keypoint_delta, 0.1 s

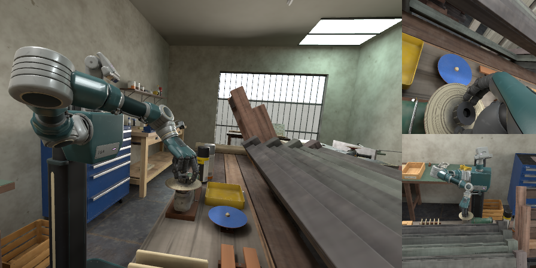R -43 217 596, 0 100 1, 86 0 -50, 43, tips 16 18 124, 24 76 126, 7 76 126, -10 42 57, -22 41 52. Base. Camera 354, 1 11 99, 100 -7 0

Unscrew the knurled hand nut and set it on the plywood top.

R501499502519501523480501470t499499500i500502500m500501500r500499504l500499503 B500500500
